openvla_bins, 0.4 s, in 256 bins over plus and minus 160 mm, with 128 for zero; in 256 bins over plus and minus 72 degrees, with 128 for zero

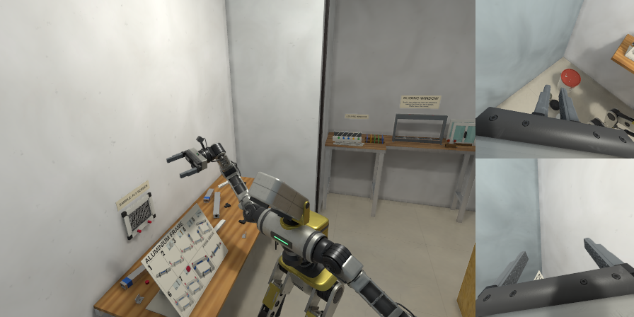R -259 37 1189, -80 34 -50, -60 -50 62, 110. L 343 623 712, -73 67 11, -20 -37 91, 18. Base. Camera 1061, -6 -92 -39

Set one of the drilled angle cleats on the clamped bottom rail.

128 128 128 128 128 128 255 128 128 128 128 128 128 42 138 128 128
